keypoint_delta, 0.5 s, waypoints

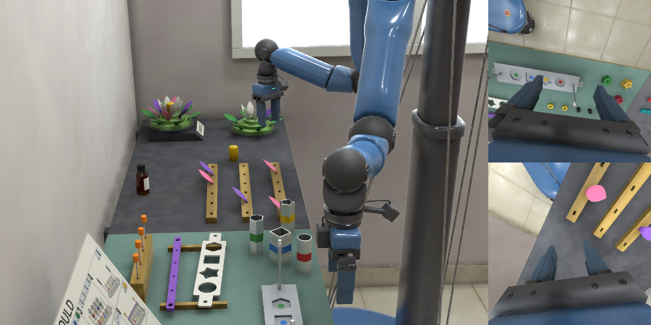R 69 751 2055, 3 100 -3, -74 0 -68, 50. L 166 700 1052, 0 100 0, 2 0 -100, 94. Base. Camera 1729, -1 40 92, 100 1 0

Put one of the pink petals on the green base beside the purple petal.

R492531388460500527548499483 L500500500 B500500500
